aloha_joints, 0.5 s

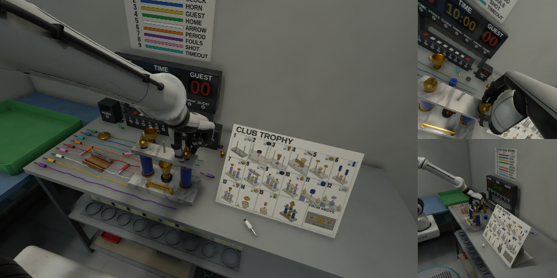R joints 12 -8 133 -6 20 -5, 534 -78 202, -1 -1 -100, 98 -20 0, 32, tips 21 40 177, 33 93 178, 9 93 178, -14 57 94, -30 56 84. Torso joints 574. Base. Camera 92 -240 634, 77 16 -62, 26 -96 8
[0.205, -0.137, 2.327, -0.101, 0.357, -0.092, 0.23, 0.021, 0.040, 0.177, 0.033, 0.093, 0.178, 0.009, 0.093, 0.178, -0.014, 0.057, 0.094, -0.030, 0.056, 0.084, 0.574, 0.000, 0.000, 0.000]

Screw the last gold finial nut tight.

[0.315, -0.094, 2.284, 0.492, 0.491, -1.037, 0.23, 0.021, 0.040, 0.177, 0.033, 0.093, 0.178, 0.009, 0.093, 0.178, -0.014, 0.057, 0.093, -0.030, 0.056, 0.085, 0.574, 0.000, 0.000, 0.000]
